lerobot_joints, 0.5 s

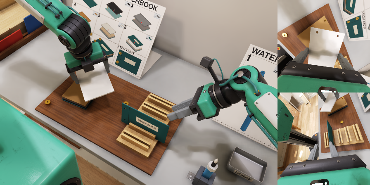R joints 110 59 -114 110 -36 69 -56, 470 -195 202, -34 63 -69, 94 14 -32, 36. L joints 124 32 -127 127 89 -58 -35, 484 125 141, 23 -2 -97, 80 -57 20, 100. Torso joints 558. Base. Camera 44 -311 771, 57 32 -76, 56 -83 7
{"right_j1.pos": 110.3, "right_j2.pos": 59.4, "right_j3.pos": -114.0, "right_j4.pos": 110.4, "right_j5.pos": -36.4, "right_j6.pos": 68.9, "right_j7.pos": -55.9, "right_grip.pos": 33, "left_j1.pos": 124.0, "left_j2.pos": 32.1, "left_j3.pos": -126.8, "left_j4.pos": 126.7, "left_j5.pos": 89.5, "left_j6.pos": -58.2, "left_j7.pos": -35.4, "left_grip.pos": 91, "t1.pos": 557.7, "forward.pos": 0.0, "left.pos": 0.0, "turn_left.pos": 0.0}

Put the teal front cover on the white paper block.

{"right_j1.pos": 107.6, "right_j2.pos": 69.5, "right_j3.pos": -115.1, "right_j4.pos": 118.3, "right_j5.pos": -47.4, "right_j6.pos": 54.8, "right_j7.pos": -63.9, "right_grip.pos": 33, "left_j1.pos": 115.7, "left_j2.pos": 39.2, "left_j3.pos": -126.0, "left_j4.pos": 122.4, "left_j5.pos": 92.8, "left_j6.pos": -61.2, "left_j7.pos": -76.6, "left_grip.pos": 82, "t1.pos": 559.9, "forward.pos": 0.0, "left.pos": 0.0, "turn_left.pos": 0.0}
